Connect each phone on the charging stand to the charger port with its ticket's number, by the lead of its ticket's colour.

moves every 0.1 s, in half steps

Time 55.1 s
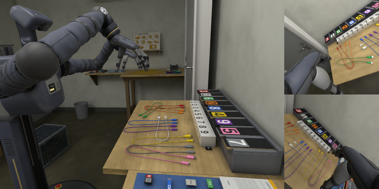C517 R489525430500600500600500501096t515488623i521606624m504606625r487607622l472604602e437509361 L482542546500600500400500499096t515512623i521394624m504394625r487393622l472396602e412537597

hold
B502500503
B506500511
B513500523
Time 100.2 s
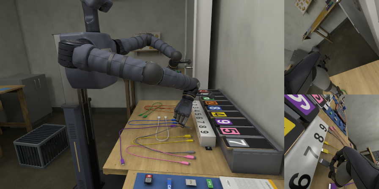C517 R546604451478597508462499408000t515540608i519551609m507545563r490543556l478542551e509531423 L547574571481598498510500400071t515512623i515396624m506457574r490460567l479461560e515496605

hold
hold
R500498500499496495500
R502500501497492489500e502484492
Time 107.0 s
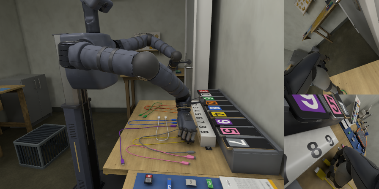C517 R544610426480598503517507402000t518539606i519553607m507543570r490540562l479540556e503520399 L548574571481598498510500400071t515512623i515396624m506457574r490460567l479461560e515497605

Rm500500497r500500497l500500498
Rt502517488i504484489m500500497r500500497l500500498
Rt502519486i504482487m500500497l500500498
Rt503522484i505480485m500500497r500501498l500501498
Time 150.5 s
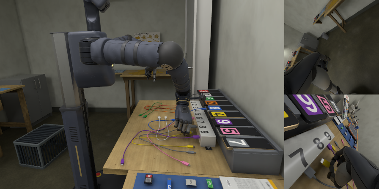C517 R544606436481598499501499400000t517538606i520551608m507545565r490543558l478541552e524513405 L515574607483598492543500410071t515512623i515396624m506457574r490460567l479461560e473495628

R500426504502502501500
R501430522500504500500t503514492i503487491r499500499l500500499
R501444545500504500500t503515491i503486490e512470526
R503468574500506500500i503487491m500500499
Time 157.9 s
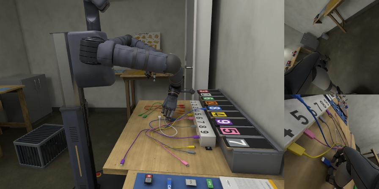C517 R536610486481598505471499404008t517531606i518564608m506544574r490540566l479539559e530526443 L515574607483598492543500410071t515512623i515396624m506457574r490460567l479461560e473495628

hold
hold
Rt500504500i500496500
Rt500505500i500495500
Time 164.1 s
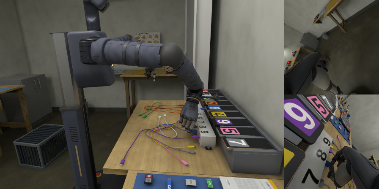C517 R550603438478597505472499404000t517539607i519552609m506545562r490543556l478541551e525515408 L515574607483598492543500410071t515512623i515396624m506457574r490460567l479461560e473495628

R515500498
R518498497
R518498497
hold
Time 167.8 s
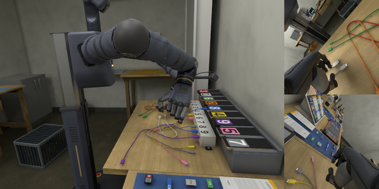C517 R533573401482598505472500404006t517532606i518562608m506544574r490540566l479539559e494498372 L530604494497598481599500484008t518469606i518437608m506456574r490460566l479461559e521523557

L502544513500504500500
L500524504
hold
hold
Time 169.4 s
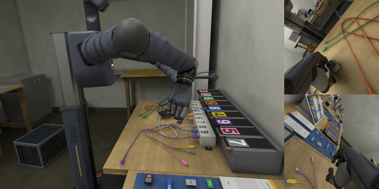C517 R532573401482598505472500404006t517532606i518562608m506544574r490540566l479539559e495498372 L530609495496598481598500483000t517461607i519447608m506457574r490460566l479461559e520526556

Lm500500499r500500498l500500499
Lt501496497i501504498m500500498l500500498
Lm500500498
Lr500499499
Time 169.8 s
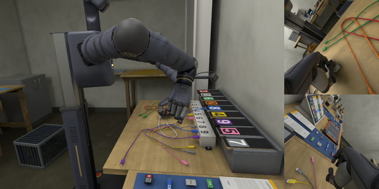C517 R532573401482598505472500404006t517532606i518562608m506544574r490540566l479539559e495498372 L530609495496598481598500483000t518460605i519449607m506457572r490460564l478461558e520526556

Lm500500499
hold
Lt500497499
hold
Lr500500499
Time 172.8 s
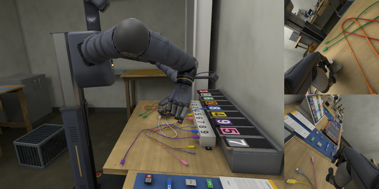C517 R533573401482598505472500404006t517532606i518562608m506544574r490540566l479539559e495498372 L530609495496598480598501483000t517460606i519449608m507456568r490459561l479460555e520526556

L500496500
L500492500
L500490500t500499499
L499492502i500501499
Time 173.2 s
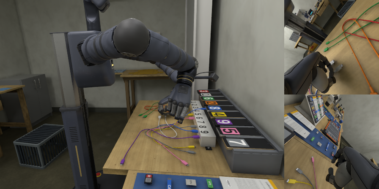C517 R533573401482598505472500404006t517532606i518562608m506544574r490540566l479539559e495498372 L530607495496598480598501483000t517461606i519449608m507456568r490459561l479460555e521525556

L499496502
Li501501499
L500500500
hold
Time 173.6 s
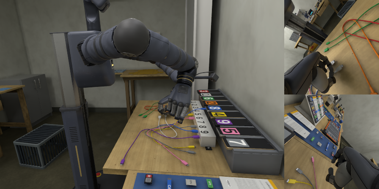C517 R533573401482598505472500404006t517532606i518562608m506544574r490540566l479539559e495498372 L530607495496598480598501483000t517461606i520449608m507456568r490459561l479460555e521525557

hold
L500498500t500502500i499497500m500500501r500500501l500500501
Lt500509500i498489500m500500504r500501503l500501502
Lt500512501i498484500m499500506r500501505l501502503
Lt500511502i498487500r500501503l501501503
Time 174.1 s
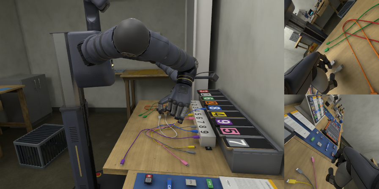C517 R533573401482598505472500404006t517532606i518562608m506544574r490540566l479539559e495498372 L530606495496598480598501483009t517471607i518436608m506457573r490460565l479462558e521524557

Lt500505500i499494500m500500502r500500502
L500496500
L500484500501500498500
L499472502
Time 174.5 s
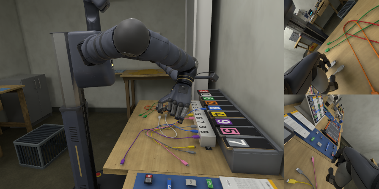C517 R533573401482598505472500404006t517532606i518562608m506544574r490540566l479539559e495498372 L530605495496598481598500483014t517473606i517432608m506457574r490460566l479461559e521523557

L497464501
L500464500501500498500
L500478500
L500492500
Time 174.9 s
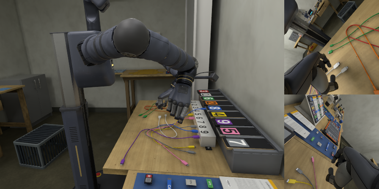C517 R533573401482598505472500404006t517532606i518562608m506544574r490540566l479539559e495498372 L530598495497598481598499483014t517474606i517432608m506457574r490460566l479461559e521519559

hold
hold
L500512500500500507500t500498500i500501500
L500526500502500513500t500493498i501507497m500500499r500500499l500499499
L502544501503498514500t500497500i500503500m499500500r500500501l500500501
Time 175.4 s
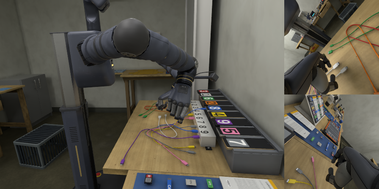C517 R533573401482598505472500404006t517532606i518562608m506544574r490540566l479539559e495498372 L530600495494598481598503483012t517472606i517433608m506457574r490460566l479461559e521522556

L503556502502498513500t501494498i501506498m500500499r499500500l500499500
L502544501500500507500t502485494i503514494m500500497r500500498l500500498e488548481
L499524502t500501500i500502500m500500501r500501500l501500500e491534495
L499510502t501494498i501507498m500500499r500500499l500500499
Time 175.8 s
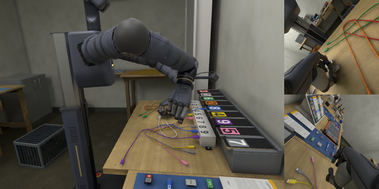C517 R533573401482598505472500404006t517532606i518562608m506544574r490540566l479539559e495498372 L530610496487598483598511483000t518461602i520445604m506457572r490460565l479461558e519531552

Lt499508504i498492504m500500502r500500502l500500502
L500500500500500500500i498492504r500500501
Lt499501503i499501504
Li500504501
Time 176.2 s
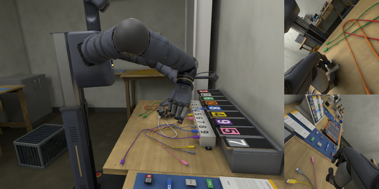C517 R533573401482598505472500404006t517532606i518562608m506544574r490540566l479539559e495498372 L530610496486598483598511483004t518467606i518439608m506457574r490460566l479461560e519532552

Lt500496500i501506500
Lt500496499i501506499
Lt500498500
Li500504500
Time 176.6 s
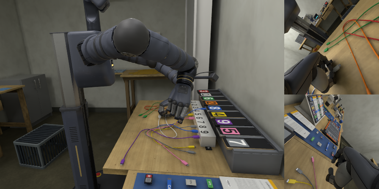C517 R533573401482598505472500404006t517532606i518562608m506544574r490540566l479539559e495498372 L530610496486598483598511483000t517462606i519447608m506457574r490460566l479461560e519532552

Lt500502500i500501500
Lt501492494i502510494m500500499r500500499l500500498
Lt502487491i503514490m500500497r500500497
Lt502487492i503512491m500500497l501500497
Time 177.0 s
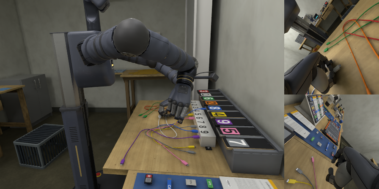C517 R533573401482598505472500404006t517532606i518562608m506544574r490540566l479539559e495498372 L530610496487598483598511483000t517463606i519448608m506457573r490460565l478461558e519532552

Lt502485492i503514491m500500497r500500497
Lt502485491i503514490m500500497r500500497l501499498
Lt502484491i503515490m500500497r500500497l500500498
L500502500t503484490i504515489m500500497l500500498
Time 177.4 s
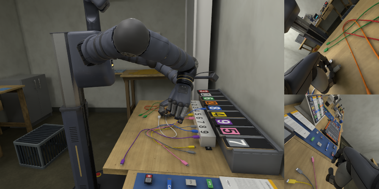C517 R533573401482598505472500404006t517532606i518562608m506544574r490540566l479539559e495498372 L530610496487598483598510483000t517463606i519448608m506457569r490460561l479460555e519532552

Lt503483489i504516488r500499498l500499498
Lm500499498
Lt503482488i504517487
Lt503481488r499499499
Lt503481487i504518486
hold
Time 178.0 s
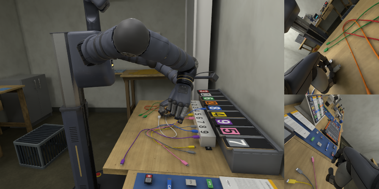C517 R533573401482598505472500404006t517532606i518562608m506544574r490540566l479539559e495498372 L530610496487598483598510483000t517462606i519448608m506456566r490459559l479459554e519532552

Lt503480486i504519485m500500499r500499499l500500499
L500494500499500497500
L497478501499498490500t503479485
L489468496499490486500i505520484
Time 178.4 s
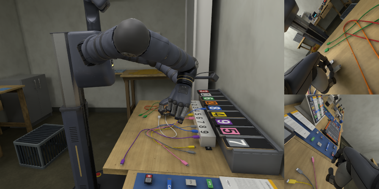C517 R533573401482598505472500404006t517532606i518562608m506544574r490540566l479539559e495498372 L530608496490598482598507484000t517462607i519448608m506456565r490458558l478459553e519530555

L476470490498478487500t503482488i504517487m500499498r500499498l500499499
L464480486498466492500t502486491i503513490l500499498
L456492483498458496500i503512491
L455500482498454499500m500500499
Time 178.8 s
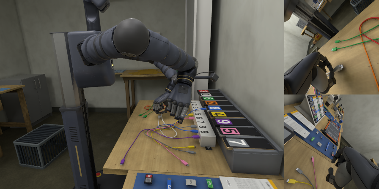C517 R533573401482598505472500404006t517532606i518562608m506544574r490540566l479539559e495498372 L522604492503598481599500512000t517463607i519448608m507455563r490457556l478458551e519525566

L455504482499454502500
L455506485499456502500t502484490i503515489
L457508486500460500500i503514489
L467516489500468500500t502487491i503512491
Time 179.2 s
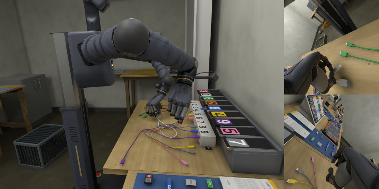C517 R533573401482598505472500404006t517532606i518562608m506544574r490540566l479539559e495498372 L513606489508598483591500542000t517463607i519448608m507455563r490457556l478458551e518525574

L482526494499482502500t502487492
L492528498499492502500
hold
hold
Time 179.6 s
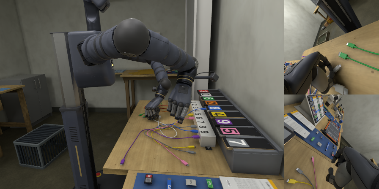C517 R533573401482598505472500404006t517532606i518562608m506544574r490540566l479539559e495498372 L511610488509598483588500548000t517463607i519449608m507455563r490457556l478458551e517528574

hold
L502500501501502498500t501490494i502509494
L502496501t501496498i501503498
L500476500t500501500i500499500
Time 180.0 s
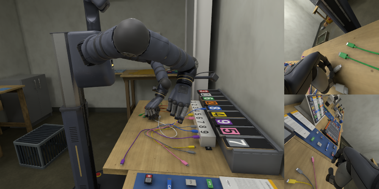C517 R533573401482598505472500404006t517532606i518562608m506544574r490540566l479539559e495498372 L511609488509598483588500547000t518463607i519449608m507455563r490457556l478458551e517528574

L500456500t500502500i500498500
L499450502t500504500i499496500
L499452502t500509501i498488500m500501504r500501502l500501503
L500470500t500506501m500502507r500502506
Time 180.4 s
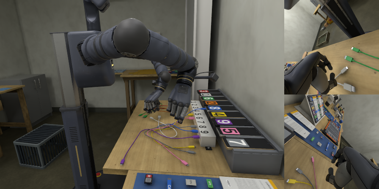C517 R533573401482598505472500404006t517532606i518562608m506544574r490540566l479539559e495498372 L512599489510598483588499547006t517469607i518440608m507456565r490458557l478459552e518521576

Lt500503500i499494500m500502507r500501505l501502506
Lt500500499m500500506l501501503
Lm500499505r500500502l500500503
L500500500500502500500t500499499i500501499r500501505l501501503
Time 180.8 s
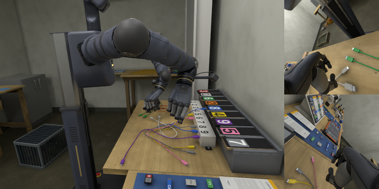C517 R533573401482598505472500404006t517532606i518562608m506544574r490540566l479539559e495498372 L512598488509598483588500547009t517470606i518437608m507456573r490459563l478460557e518521576

L504500505500510500500r500500502l500500502
L511498509500522500500t500499500i500501500r500500502l500500502
L520498514500536500500l500500501
L526498518500548500500
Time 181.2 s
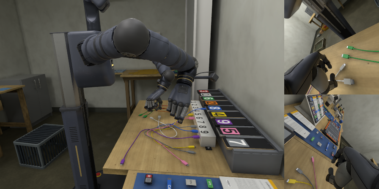C517 R533573401482598505472500404006t517532606i518562608m506544574r490540566l479539559e495498372 L515598491506598482596500527007t517469606i518437608m507456574r490459565l478461560e518522574

L532498521501558498500r500501501
L533496522501564498500
L535496523500564500500
L535496523500564500500
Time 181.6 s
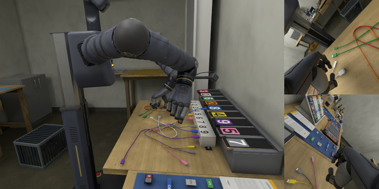C517 R533573401482598505472500404006t517532606i518562608m506544574r490540566l479539559e495498372 L522597496497598480598499481007t517469606i518437608m507456574r490460566l478461560e520521565

L534498525501566498500
L534498525503566499500
L535496523503564499500
L536496522501564498500
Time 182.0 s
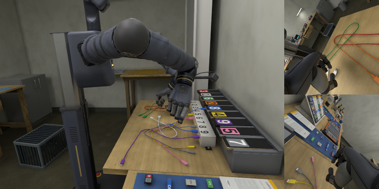C517 R533573401482598505472500404006t517532606i518562608m506544574r490540566l479539559e495498372 L529596501488598485577499436007t517469606i518437608m507456574r490460566l478461560e522520555

L535498523500566500500e499512474
L533498522500566500500e496530488
L533498522501566498500e494530499
L533496522501564498500e496526500
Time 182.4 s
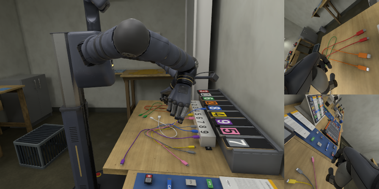C517 R533573401482598505472500404006t517532606i518562608m506544574r490540566l479539559e495498372 L536596506482598492537499407007t517469606i518437608m507456574r490460566l478461560e521523552

L533496522501564498500e499508502
L533498522501564498500
L532498521501562498500e507466504
L528498519500556500500e507454509
